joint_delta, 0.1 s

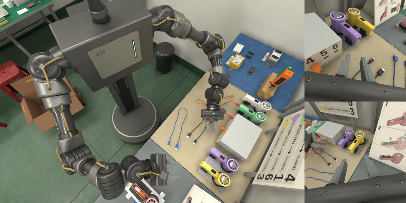R joints 50 18 -33 94 -70 -30 -113, 630 -32 221, 45 67 -59, 83 -55 1, 43. L joints 30 54 -50 104 -24 -19 -118, 580 270 80, 67 -47 -58, -58 -81 -1, 26. Torso joints 784. Base. Camera 593 -111 894, -39 22 -89, 54 84 -2

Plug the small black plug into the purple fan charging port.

R500500500500500501500500 L561479466414413669412503 B500500500
